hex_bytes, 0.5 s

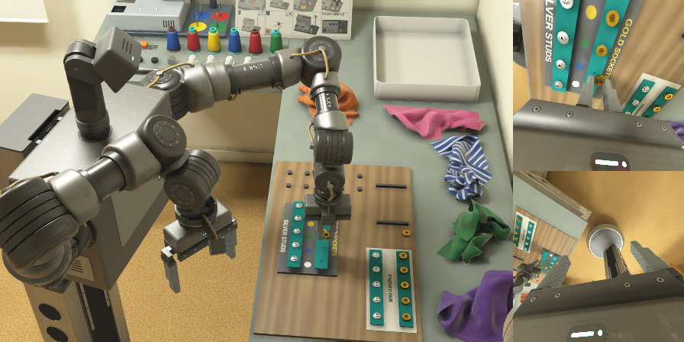R -122 996 877, 0 100 0, -77 0 -64, 110. L 136 1374 1312, 0 100 0, 100 0 -2, 17. Base. Camera 1452, -2 66 75, 100 3 0

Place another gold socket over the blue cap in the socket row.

8008008008008008000007A67A782C800800800DE7800800800
